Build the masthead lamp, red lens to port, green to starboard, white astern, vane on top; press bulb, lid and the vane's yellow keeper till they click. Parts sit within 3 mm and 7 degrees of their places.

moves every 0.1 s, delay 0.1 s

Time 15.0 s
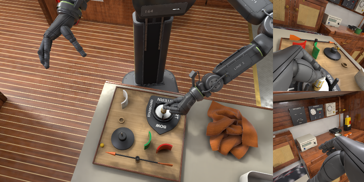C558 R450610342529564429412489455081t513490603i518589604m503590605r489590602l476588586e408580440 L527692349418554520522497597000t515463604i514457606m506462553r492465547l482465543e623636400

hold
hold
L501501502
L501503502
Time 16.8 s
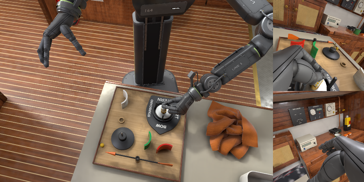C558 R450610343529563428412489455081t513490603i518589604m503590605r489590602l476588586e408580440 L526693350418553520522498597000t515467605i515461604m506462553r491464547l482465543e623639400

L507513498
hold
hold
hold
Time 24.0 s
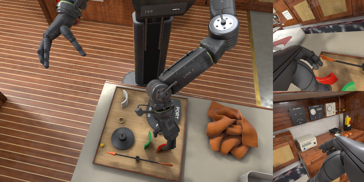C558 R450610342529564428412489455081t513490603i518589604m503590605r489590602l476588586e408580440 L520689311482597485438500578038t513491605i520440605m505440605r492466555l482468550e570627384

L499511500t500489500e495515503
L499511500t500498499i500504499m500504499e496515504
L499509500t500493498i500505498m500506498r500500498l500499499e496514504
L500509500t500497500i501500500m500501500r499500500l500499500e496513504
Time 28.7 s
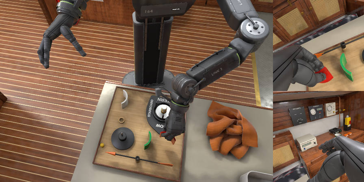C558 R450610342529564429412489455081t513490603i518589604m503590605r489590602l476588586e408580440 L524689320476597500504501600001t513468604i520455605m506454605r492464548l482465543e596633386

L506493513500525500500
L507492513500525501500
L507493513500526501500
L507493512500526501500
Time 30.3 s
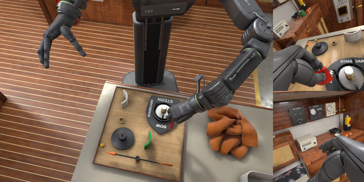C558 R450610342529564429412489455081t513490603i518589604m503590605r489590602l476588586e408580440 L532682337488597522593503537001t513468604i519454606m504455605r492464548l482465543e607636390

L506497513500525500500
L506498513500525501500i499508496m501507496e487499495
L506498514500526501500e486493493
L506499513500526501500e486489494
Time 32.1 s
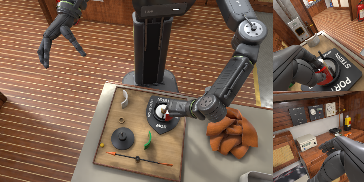C558 R450610342529564428412489455081t513490603i518589604m503590605r489590602l476588586e408580440 L535691346502597526596505473001t513468604i520454606m504455605r492464548l482465543e595634386

L500501504503504504500e490501498
L499501503503504503500e488497499
L500503502
L500505502t500485494i498509496
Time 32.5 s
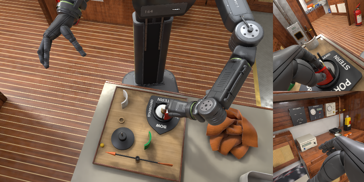C558 R450610342529564428412489455081t513490603i518589604m503590605r489590602l476588586e408580440 L535692346499596529595510469001t513468604i520454606m504455605r492464548l482465543e592635386

L501507501500500501500
L501508502
L501507501
L501506502
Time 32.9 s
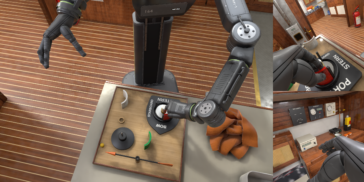C558 R450610342529564429412489455081t513490603i518589604m503590605r489590602l476588586e408580440 L535694346498595530594512469001t512468604i520455605m504455605r492464548l482465543e591636386

hold
hold
L501500501
hold
hold
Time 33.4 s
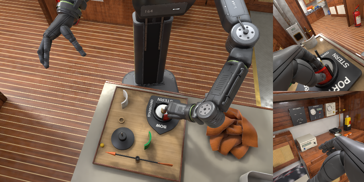C558 R450610342529564428412489455081t513490603i518589604m503590605r489590602l476588586e408580440 L535696347498595530594512469001t512468604i520455605m504455605r492464548l482465543e590637386

hold
Lt500492497i499504498m500504498
L500499501t500501500i500501500m500501500
Li500499500m500499500
Lt500501500i500498500m500498500
Lt500501500i500497500m500497500
L501497502t500502500i500497500m500497500
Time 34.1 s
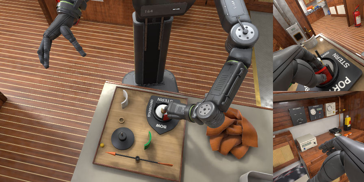C558 R450610342529564429412489455081t513490603i518589604m503590605r489590602l476588586e408580440 L535696346498595530594512469005t512470604i520453606m504453605r492464548l482465543e590637386

L501484501500499500500t500504500i500497500m500497500
L500469500500497500500t500502500i500497500m500497500r500500501l500500501e509481497
L497461496500491499500t500504500i500494500m501495500r500501504l501502502
L494462492501484499500r500501503l500502504
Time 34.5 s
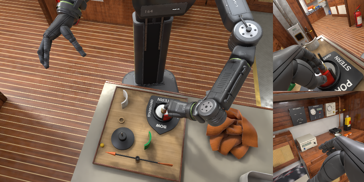C558 R450610342529564429412489455081t513490603i518589604m503590605r489590602l476588586e408580440 L534690346498595530595511471011t512473604i520450606m504450605r492464548l482465543e592634386

L492469489502478499500r500503503l500501503
L492477489502475499500i500499500m501498500r500502503l500500502
L492483489502474499500l500500501
L492487490501474499500l500500501e514487502
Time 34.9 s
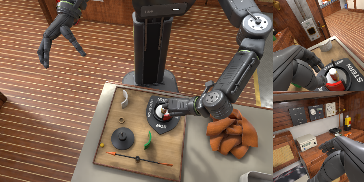C558 R450610342529564428412489455081t513490603i518589604m503590605r489590602l476588586e408580440 L532680342492595531599510494018t512476604i520445606m505446605r492467552l482467547e596628386

L493490490501475499500r500499503l500500503
L493492490501475499500
L493493491502475499500
L493494491501474500500
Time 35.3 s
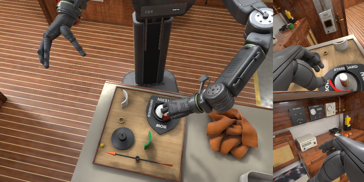C558 R450610342529564428412489455081t513490603i518589604m503590605r489590602l476588586e408580440 L529677339485595529597508523018t512476604i520445606m506445605r492467555l482467550e601623387

L494495491501474500500
L494495492501474500500e506483502
L494496492502475500500e500477501
L494496492502475500500e499475502
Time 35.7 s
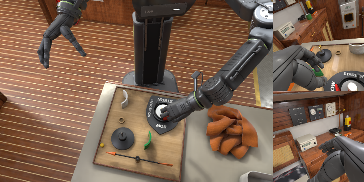C558 R450610342529564428412489455081t513490603i518589604m503590605r489590602l476588586e408580440 L526676335478594525586507550018t512476604i520445606m506445605r492466556l482467550e604619388

L494498493501475500500e494474500
L494498493501474500500
L494498493501474500500
L494498493501475500500
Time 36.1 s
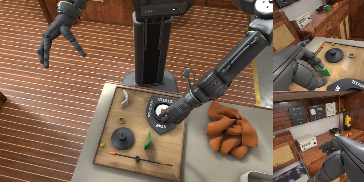C558 R450610342529564429412489455081t513490603i518589604m503590605r489590602l476588586e408580440 L524675332472594520568505573018t512476604i520445606m506445605r492466556l482467550e603610388

L494498493501475501500
L495499494501475501500
L497499495501479500500
L499499496501484500500
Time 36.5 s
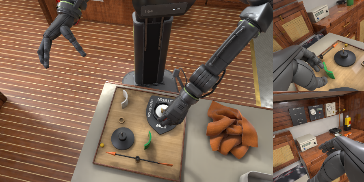C558 R450610342529564428411489455081t513490603i518589604m503590605r489590602l476588586e408580440 L521675329466593512545505589018t512476604i520445606m506445605r492466556l482467550e593597388

L500499497500488500500e473483504
L500500499501490500500e482490503
L499500500501491500500e493499500
L497500499501488500500
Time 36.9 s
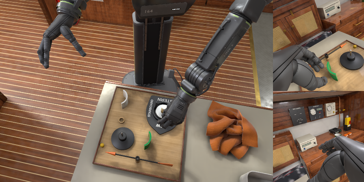C558 R450610342529564428412489455081t513490603i518589604m503590605r489590602l476588586e408580440 L521675328465593509532504595018t512476604i520445606m506445605r492466556l482467550e583589390

L496500496500483500500e523525492
L495499493499478501500e527533491
L496499492499475502500e520537490
L496499492499474502500e511535491
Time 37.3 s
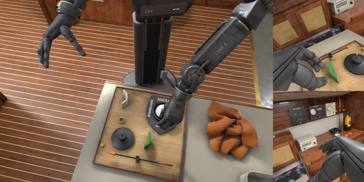C558 R450610342529564429412489455081t513490603i518589604m503590605r489590602l476588586e408580440 L519676326464593503514502599018t512476604i520445606m506445605r492466556l482467550e588595388

L495500494500474502500e504533492
L495501494500474501500e496533492
L495502495500474501500e492532493
L495503495500474501500e484524494
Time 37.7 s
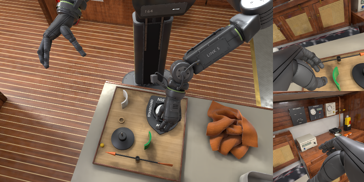C558 R450610342529564429412490455081t513490603i518589604m503590605r489590602l476588586e408580440 L517676323463593492484502599018t512476604i520445606m506445605r492466556l482467550e590605386

L495504496500474501500
L495504495500475501500
L494505496500475502500
L494505495500475502500
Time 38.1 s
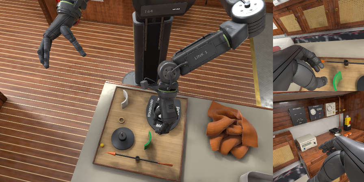C558 R450610342529564429412489455081t513490603i518589604m503590605r489590602l476588586e408580440 L515677321466592482457501590018t512476604i520445606m506445605r492466556l482467550e585612384

L495507496500474501500e472522499
Re500501499 L495510496500475501500e471530500
L495514496500476501500e470536501
L496514497500480501500e475531503
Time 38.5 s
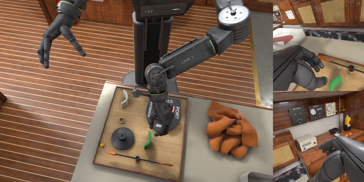C558 R450610342529564429412489455081t513490603i518589604m503590605r489590602l476588586e408580440 L513680319471592473433500574018t512476604i520445606m506445605r492466556l482467550e576618383

L498510499
L500505501
hold
hold
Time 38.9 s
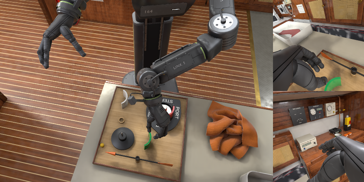C558 R450610342529564429412489455081t513490603i518589604m503590605r489590602l476588586e408580440 L512683318474592470423500564018t512476604i520445606m506445605r492466556l482467550e570626384

hold
L498508498499500500500
L495517495e486521503
L493525493499499500500e484530507
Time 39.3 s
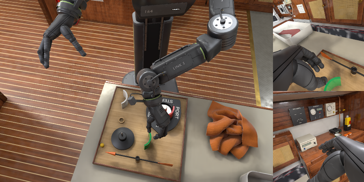C558 R450610342529564428412489455081t513490603i518589604m503590605r489590602l476588586e408580440 L512684318474592469423500564018t512476604i520445606m506445605r492466556l482467550e569626384

L493528493e480534508
L494528494e482532510
L496525496t500498500i500504500m500503500e484528509
L498521499t500496500i500506500m500505500
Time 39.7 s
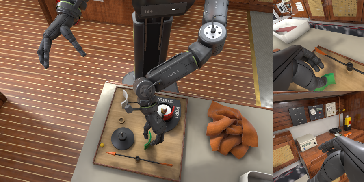C558 R450610342529564429412489455081t513490603i518589604m503590605r489590602l476588586e408580440 L509694315474591469423500563018t512476604i520445606m506445605r492466556l482467550e564636386

L500516500i500506500m500505500
Lt500496500i500506500m500505500
L501504501t500496500i500506500m500505500
Lt500496500i500506500m500505500
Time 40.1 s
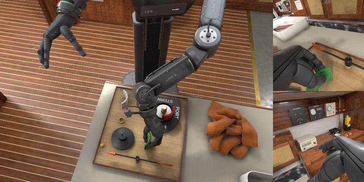C558 R450610342529564429412489455081t513490603i518589604m503590605r489590602l476588586e408580440 L509699314475591468423500563007t512471604i520452606m506451605r492466556l482467550e561641388

Lt500496500i500505499m500506500
Lt500499500i500503499m500503500
Lt501494498i499505498m499502498r500500499
Lt502487495i498506497m499504496r500500497l501500498
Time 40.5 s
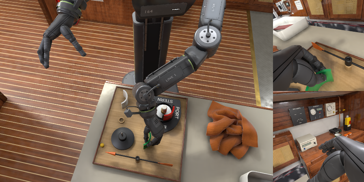C558 R450610342529564428412489455081t513490603i518589604m503590605r489590602l476588586e408580440 L509699314475591468423500563002t512470605i520456606m506455606r492466556l482467550e561642388

Lt502483493i498508497m499506496
hold
Li498509497m500507497r500500498l500500498
Lt502486495i497510496m500508496r500500498
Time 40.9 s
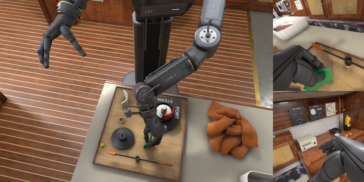C558 R450610342529564429412489455081t513490603i518589604m503590605r489590602l476588586e408580440 L509699314475591468423500563000t512467604i521456606m505455605r492466553l483467548e561642388

Lr500500498l500500498
Lr500500498l500500498
hold
L502494503500503500500i497508497r500500498l500499498
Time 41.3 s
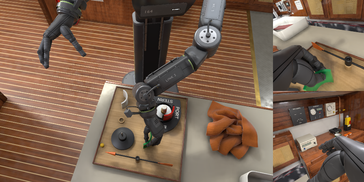C558 R450610342529564429412489455081t513490603i518589604m503590605r489590602l476588586e408580440 L509699314475591468423500563000t512468604i520457605m506455605r492466550l482467546e561642388

L502486505499507500500
L503480508499513500500
L504479510499519500500t503485494i498509496r499499499l500499499
L504480512500522500500
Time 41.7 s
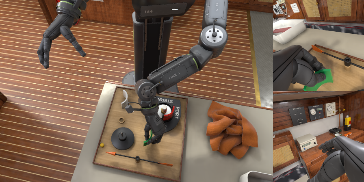C558 R450610342529564429412489455081t513490603i518589604m503590605r489590602l476588586e408580440 L509696315473591469427501568000t512468604i519457606m506455605r492467549l482466544e566640386

L504483513500524500500
L504484513500525500500
L504486514500525500500r500499499l500500499
L504486513499525500500e534499502
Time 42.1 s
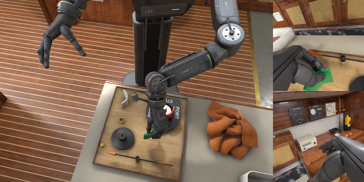C558 R450610342529564429412489455081t513490603i518589604m503590605r489590602l476588586e408580440 L510690320465591478450501586000t512468604i520457606m506455605r491466548l482465543e578637385

L504487513499525500500e532499503
L504488513499525501500e529497503
L504488513499525501500
L504488513500525501500
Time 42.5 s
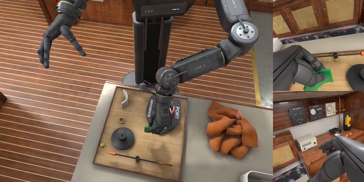C558 R450610342529564429412489455081t513490603i518589604m503590605r489590602l476588586e408580440 L511686324461591488476502597000t512468604i520457606m506455605r491465547l482465543e589636385

L503489513500525500500
L503490513500525500500
L503490513499525501500
L504490513499525501500
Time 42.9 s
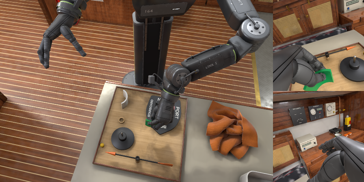C558 R450610342529564429412489455081t513490603i518589604m503590605r489590602l476588586e408580440 L511683328459591499504503600000t512468604i520457606m506455605r491465547l482465543e597633387

L504491513499524501500e514486502
L503491512499524501500e510486501
L503492512500525501500
L503492512500525501500
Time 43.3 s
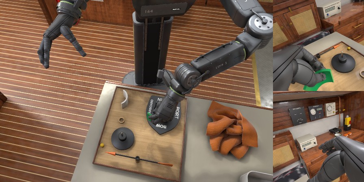C558 R450610342529564429412489455081t513490603i518589604m503590605r489590602l476588586e408580440 L512680332460591510532504595000t512468604i520457606m506455605r491465547l482465543e602629387

L503493513500525501500
L503493513499525501500
L503493514499525501500
L502494513499525501500
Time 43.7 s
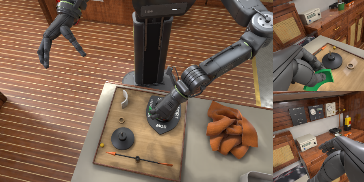C558 R450610342529564428412489455081t513490603i518589604m503590605r489590602l476588586e408580440 L513678336463591521557504582000t512468604i520457606m506455605r491465547l482465543e604628388

L502495514500525501500
L502497513500525501500
L502497514500525501500
L502499514499525501500
